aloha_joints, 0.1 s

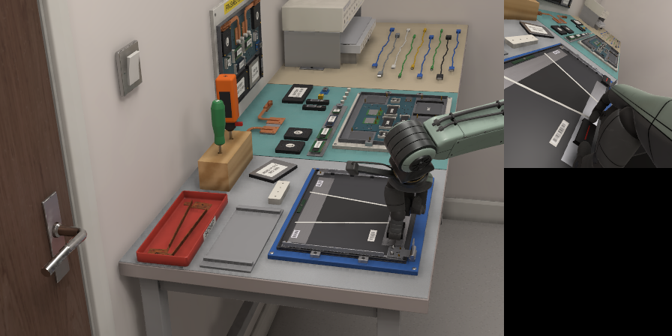R joints -13 5 82 -31 -108 124, 455 -26 8, 3 -1 -100, -41 -91 -1, 24, tips 22 26 129, 22 85 131, 8 53 78, -13 50 70. Torso joints 840. Base. Camera 883 1237 753, -11 -90 -42, -99 14 -5
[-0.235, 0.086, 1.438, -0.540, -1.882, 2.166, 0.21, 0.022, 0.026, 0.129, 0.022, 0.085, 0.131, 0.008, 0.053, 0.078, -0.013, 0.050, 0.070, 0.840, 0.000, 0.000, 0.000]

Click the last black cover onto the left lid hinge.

[-0.236, 0.085, 1.451, -0.543, -1.894, 2.160, 0.08, 0.024, 0.052, 0.119, 0.027, 0.061, 0.119, 0.008, 0.054, 0.077, -0.013, 0.051, 0.068, 0.840, 0.000, 0.000, 0.000]
